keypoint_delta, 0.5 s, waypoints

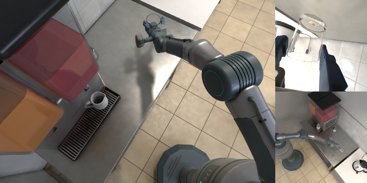R 41 712 668, -30 42 86, -94 -1 -33, 86. Camera 842, -1 94 35, 100 1 0

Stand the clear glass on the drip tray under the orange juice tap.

R451478327455498495495499485
